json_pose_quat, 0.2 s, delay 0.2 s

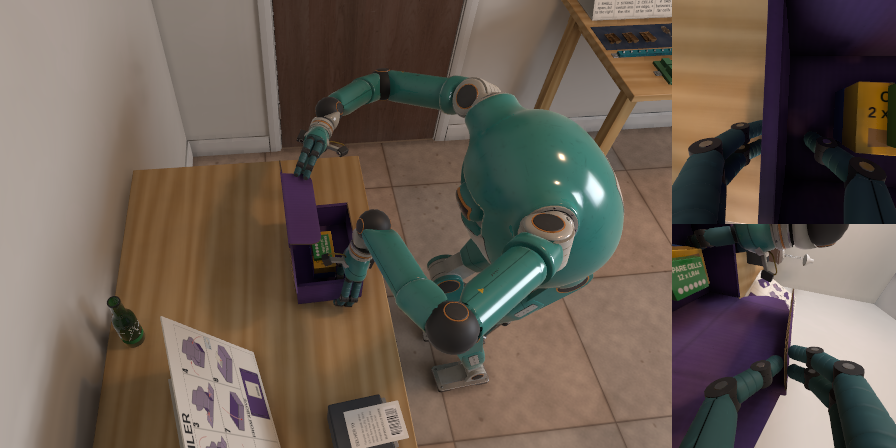R 570 -50 219, 41 91 -3, -20 12 97, 3, tips 0 -9 144, 12 12 146, -12 10 145. L 503 160 24, 29 8 -95, 0 -100 -9, 40, tips 0 31 146, 12 -26 147, -12 -26 146. Base. Camera 646 837 1172, -11 -61 -79, -99 15 3
{"right": {"position": [0.570, -0.050, 0.219], "rotation": [0.223, 0.067, 0.715, 0.659], "gripper": 0.003, "thumb": [0.000, -0.009, 0.144], "index": [0.012, 0.012, 0.146], "middle": [-0.012, 0.010, 0.145]}, "left": {"position": [0.503, 0.160, 0.024], "rotation": [0.044, -0.988, 0.009, -0.147], "gripper": 0.040, "thumb": [0.000, 0.031, 0.146], "index": [0.012, -0.026, 0.147], "middle": [-0.012, -0.026, 0.146]}, "base": [0.000, 0.000, 0.000]}

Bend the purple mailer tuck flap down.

{"right": {"position": [0.552, -0.095, 0.232], "rotation": [0.149, 0.143, 0.709, 0.675], "gripper": 0.031, "thumb": [0.000, -0.023, 0.145], "index": [0.012, 0.026, 0.146], "middle": [-0.012, 0.024, 0.146]}, "left": {"position": [0.502, 0.168, 0.110], "rotation": [0.033, -0.991, -0.032, -0.129], "gripper": 0.044, "thumb": [0.000, 0.038, 0.146], "index": [0.012, -0.023, 0.147], "middle": [-0.012, -0.023, 0.146]}, "base": [0.000, 0.000, -0.001]}
